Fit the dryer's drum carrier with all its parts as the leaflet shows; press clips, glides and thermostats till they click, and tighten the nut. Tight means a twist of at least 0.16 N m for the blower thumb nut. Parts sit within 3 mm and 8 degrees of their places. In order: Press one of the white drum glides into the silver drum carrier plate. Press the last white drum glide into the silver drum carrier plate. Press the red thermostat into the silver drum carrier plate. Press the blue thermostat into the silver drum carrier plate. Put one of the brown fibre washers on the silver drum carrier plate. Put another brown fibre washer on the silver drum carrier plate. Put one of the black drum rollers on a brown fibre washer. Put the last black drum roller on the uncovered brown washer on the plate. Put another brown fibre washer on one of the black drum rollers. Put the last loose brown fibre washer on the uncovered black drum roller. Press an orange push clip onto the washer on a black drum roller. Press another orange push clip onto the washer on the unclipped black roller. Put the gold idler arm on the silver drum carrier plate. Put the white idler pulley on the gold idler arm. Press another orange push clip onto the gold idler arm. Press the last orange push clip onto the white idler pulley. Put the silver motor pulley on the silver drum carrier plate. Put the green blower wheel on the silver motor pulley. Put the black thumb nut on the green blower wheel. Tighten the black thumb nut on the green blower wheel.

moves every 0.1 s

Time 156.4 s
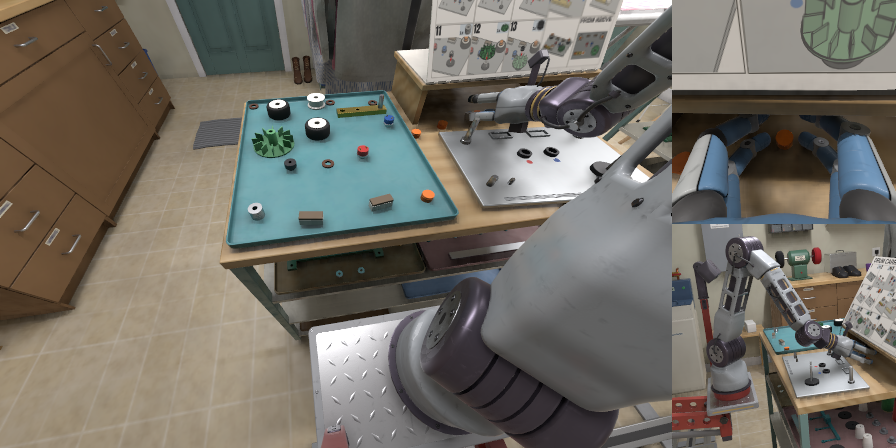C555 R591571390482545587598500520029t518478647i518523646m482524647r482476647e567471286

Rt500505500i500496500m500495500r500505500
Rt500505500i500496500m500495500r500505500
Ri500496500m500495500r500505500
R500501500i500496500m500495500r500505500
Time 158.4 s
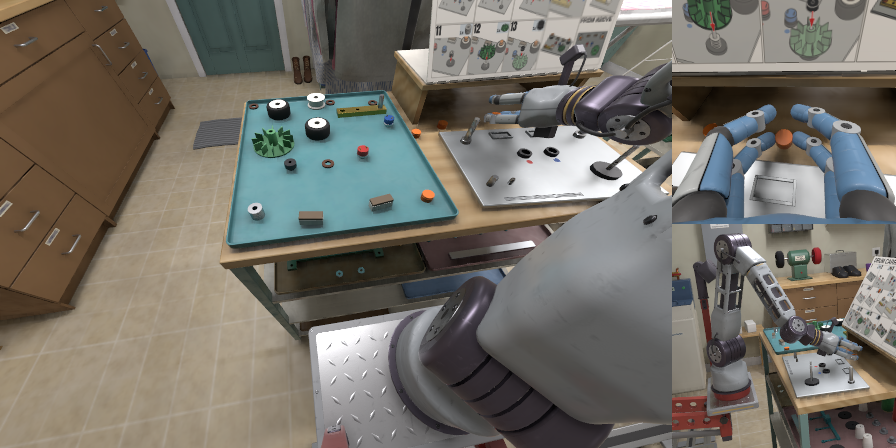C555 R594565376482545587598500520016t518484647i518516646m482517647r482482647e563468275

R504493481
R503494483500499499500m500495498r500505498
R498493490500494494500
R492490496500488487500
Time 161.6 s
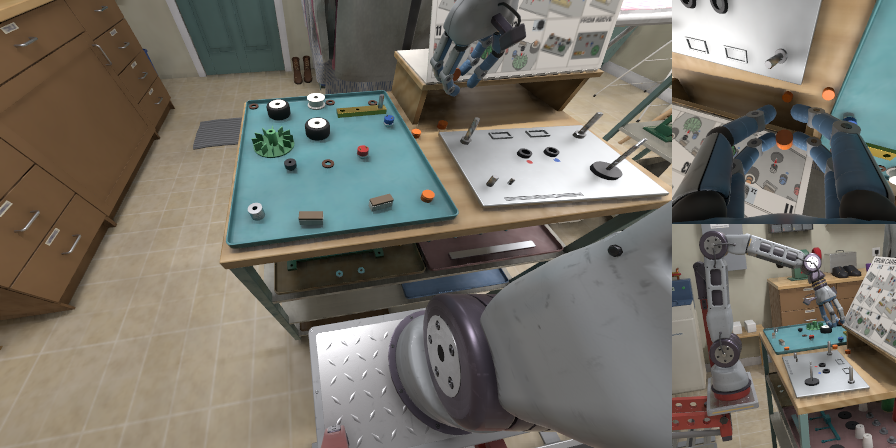C555 R558547368525591533410535474016t518484647i518516646m482516647r482483647e543463257

R487503499494474479500
R487503499494474478500
R487504499494474478500r500509497
R487504498494474478500
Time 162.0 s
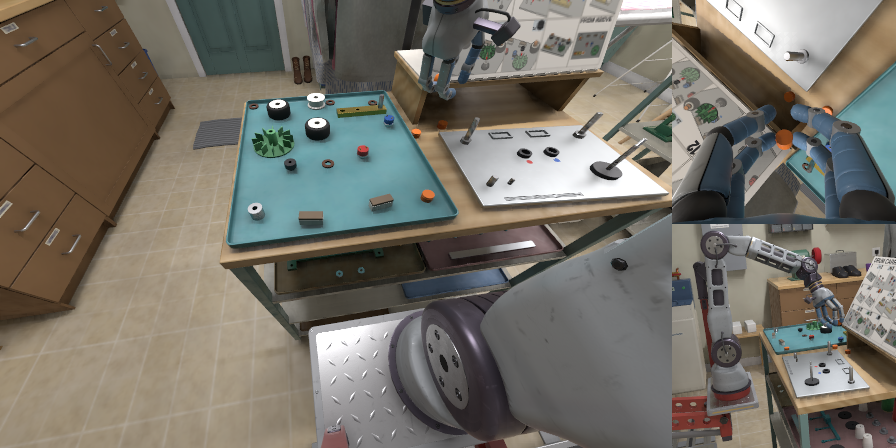C555 R553548368540584538440555442016t518484647i518516646m482516647r482483647e542463256

R487505498494475479500
R488506498494475478500
R488507499493475478500
R488507498493475478500
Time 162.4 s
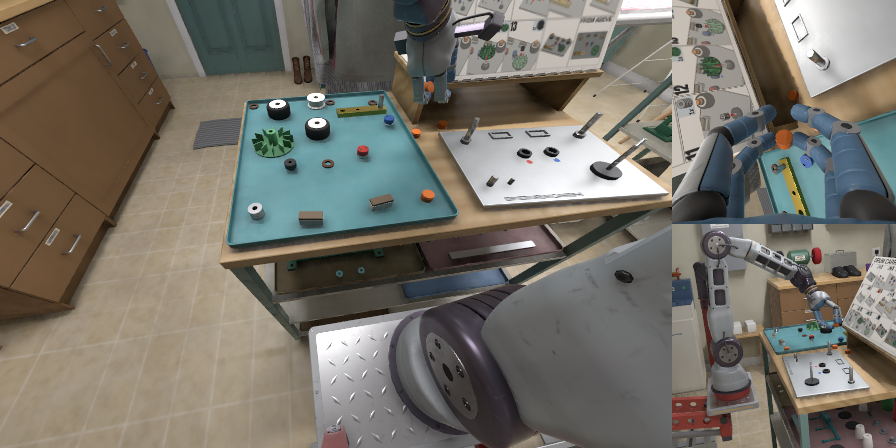C555 R548550367549574547483561422016t518484647i518516646m482516647r482483647e542463257

R487507498493475478500
R487508498493475477500m500490496
R488509499493476477500r500510497
R488510498493476477500
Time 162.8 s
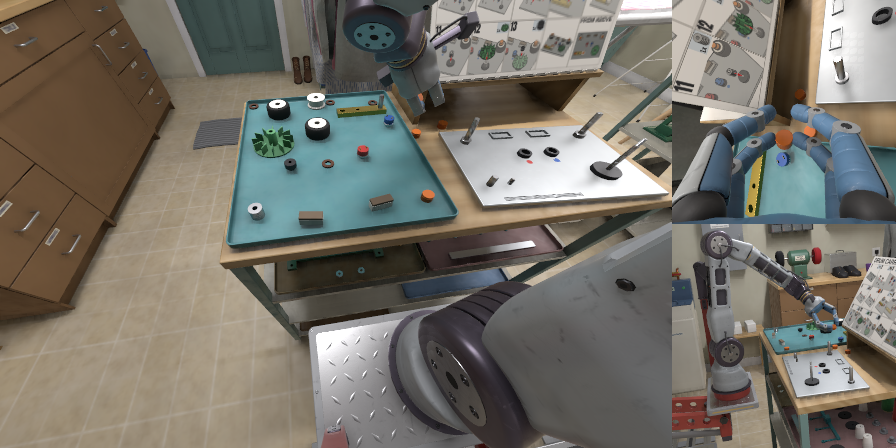C555 R543553367553562558529551419016t518484647i518516646m482516646r482483647e541463257

R488510498493476477500
R487511498493476477500
R486512498493476477500
R486513498493476477500m500490497
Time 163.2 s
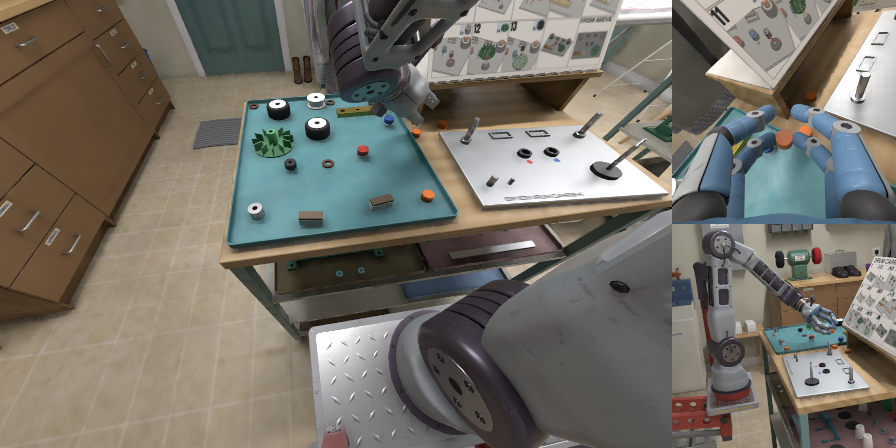C555 R538557366550551570568526432016t518484647i518516646m482516646r482483647e540464259

R486515498493476478500
R487516498493478479500
R489517498494485485500
R494516499497492492500r500510497
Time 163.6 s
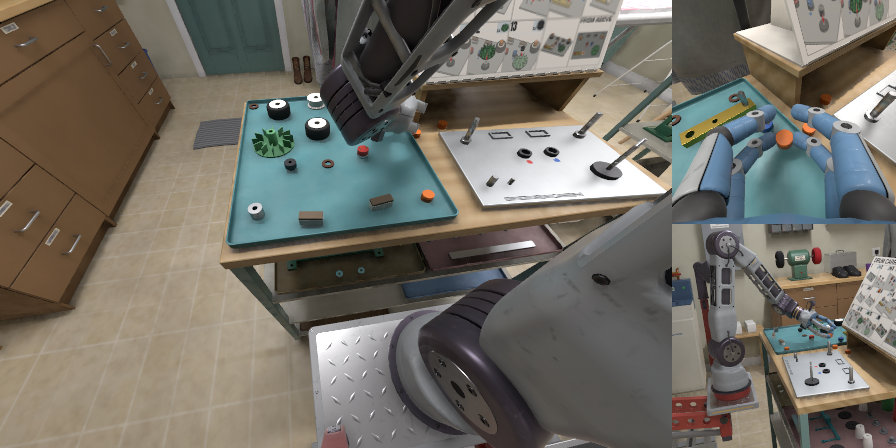C555 R533564366543546578587501451016t518484647i518516646m482517647r482484647e537464263

R497511500499497497500m500489496
Rr500511497
hold
hold
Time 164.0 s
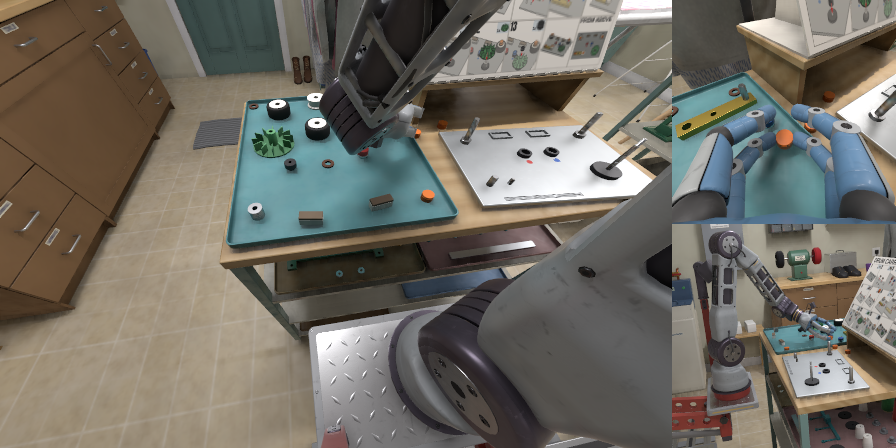C555 R532566366543545578588500452016t518484647i518516646m482517647r482484647e536464265

R500507500
R500513500
R501515500r500511496
R501510500
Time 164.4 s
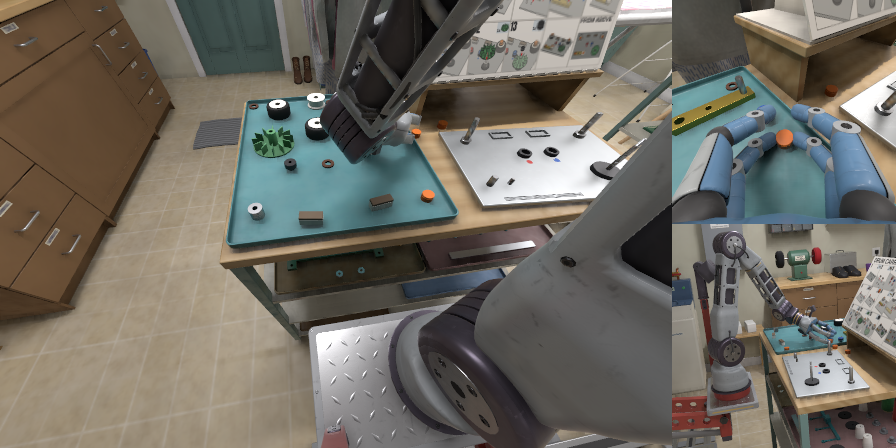C555 R533570366543545578588500452016t518484647i518516646m482517647r482484647e534465269

R500506500m500488496
hold
R500502499r500510496
hold
hold
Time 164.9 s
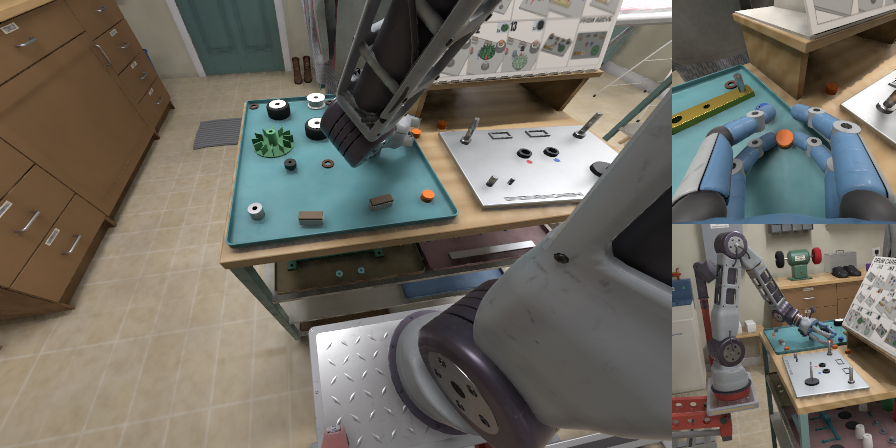C555 R532571366543545579588500452016t518484647i518516646m482517647r482484647e533465270

R500501500t500497500i500504500m500491496r500507496
Rt500493500i500507500m500496496r500502497
Rt500491500i500509500m500500496r500498497
R500500499m500501497r500497498
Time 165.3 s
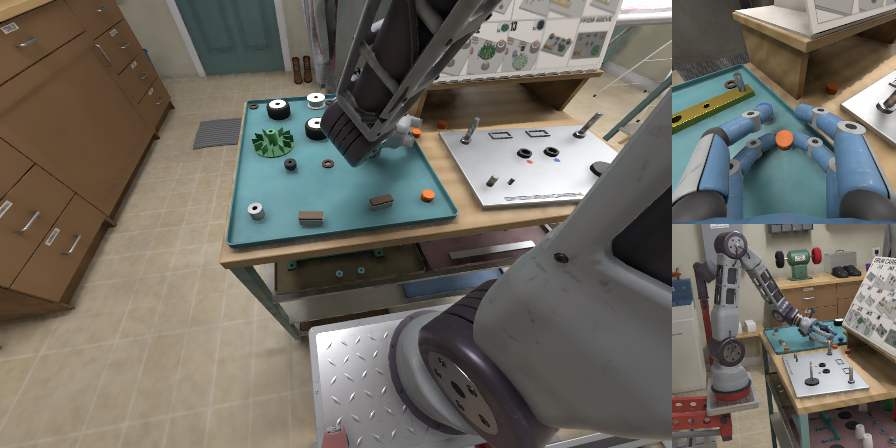C555 R532571366543545578588500452028t518478647i518522646m482517645r482483645e533465271

Rm500503499r500496500
R500498500m500504500r500495501
R500493501m500506502r500495502
R500487499500501501500m500506503r500495502
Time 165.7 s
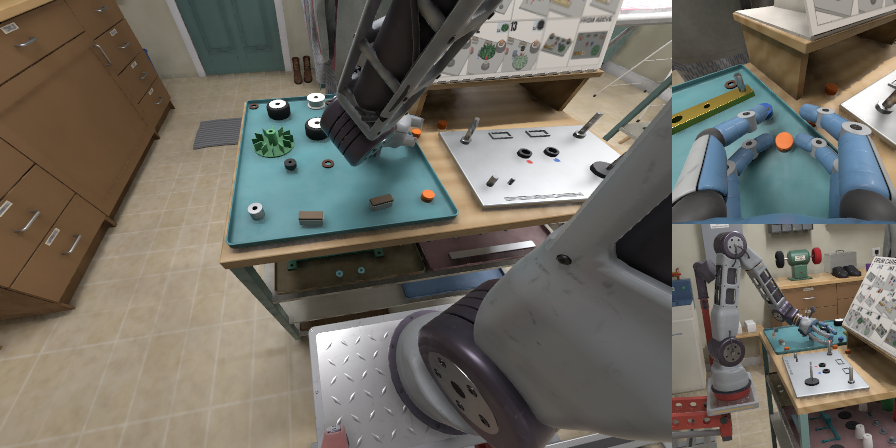C555 R532570366543545578588500452035t518475647i518525647m482521644r482478645e534465269

R499488492502504507500
R497494486505509513500
R496498481507515520500
R495499480508519524500
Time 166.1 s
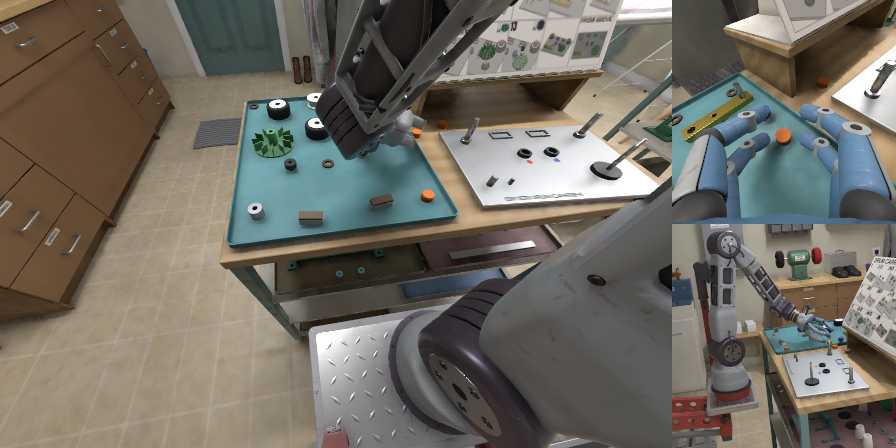C555 R532567361544548576580517443035t518475647i518525647m482525647r482475646e537464263

R496498480509521525500
R496499482509522525500
R497498483508522525500
R497498485508523524500
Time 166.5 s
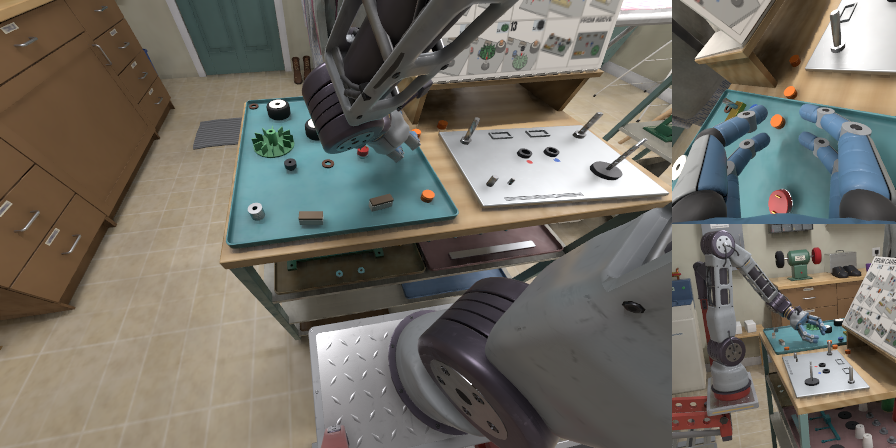C555 R530566354547554570554545429035t518475647i518525647m482525647r482475646e539464258

R497498486508524524500
R497499487508524523500
R497498487508524523500
R497499487508525522500
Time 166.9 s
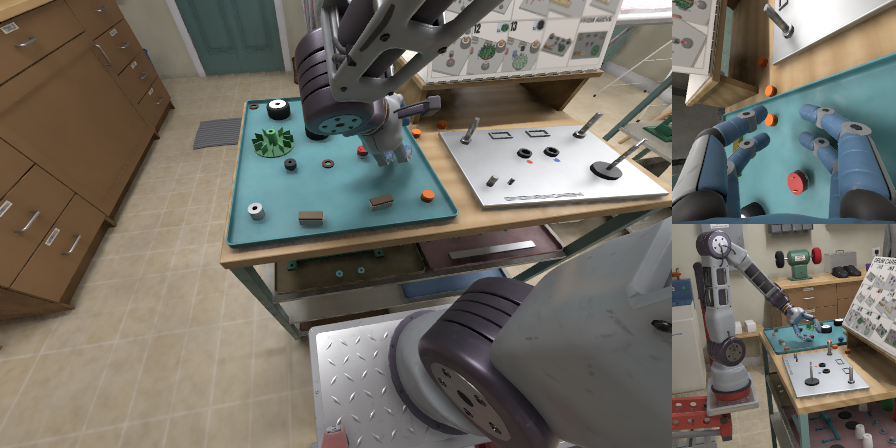C555 R529566347549564559504566425035t518475647i518525646m482525647r482475646e542463254

R498499487507526521500
R498499488507526521500
R498499489507527521500
R498499489506527520500
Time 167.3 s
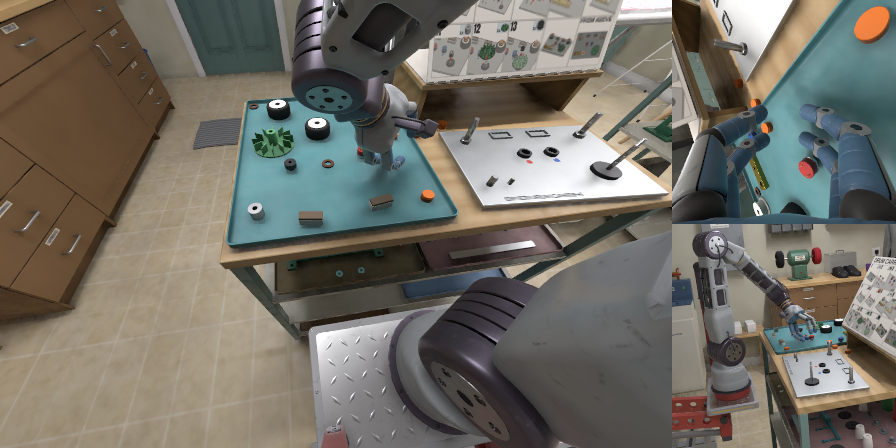C555 R528566342548573549458568440035t518475647i518525646m482525647r482475646e544463252

R498499489505528519500
R498498488505528519500
R498498489505529518500
R499498489505529517500
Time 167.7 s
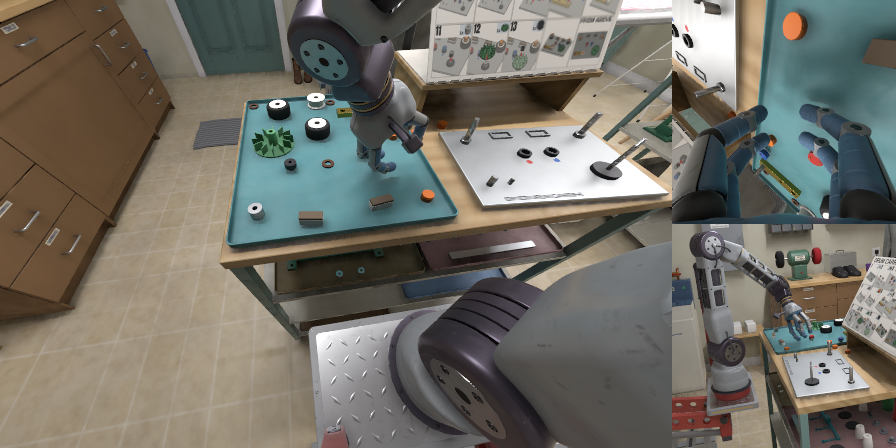C555 R527565337544582536422555469035t518475647i518525646m482525647r482475646e546464249

R498499489504529517500
R498499488504530517500
R498499488503530516500
R499499488503531515500
